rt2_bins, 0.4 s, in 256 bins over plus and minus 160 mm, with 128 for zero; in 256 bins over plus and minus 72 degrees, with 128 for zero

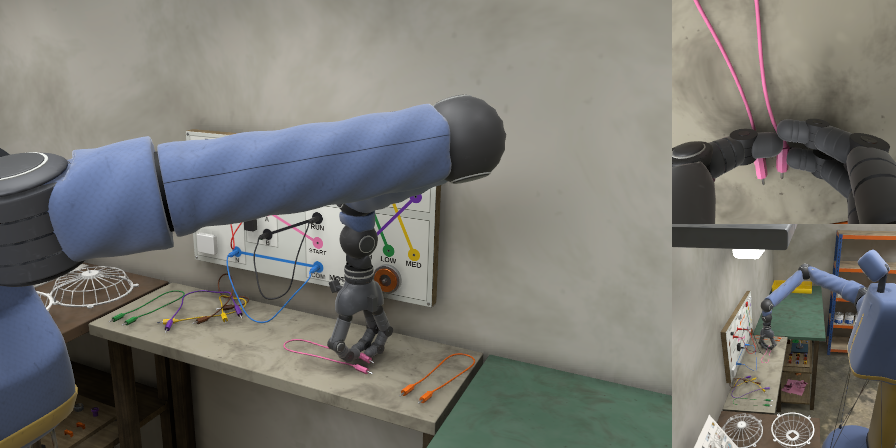R 743 -325 831, 1 -1 -100, 93 -36 1, 0, tips 0 -13 157, 15 3 158, -15 13 159. Base. Camera -398 -933 1526, 83 48 -29, 50 -87 -1

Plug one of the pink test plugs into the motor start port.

0 121 128 161 128 128 128 255 128 121 134 128 133 133 128 134 133 128 128 128
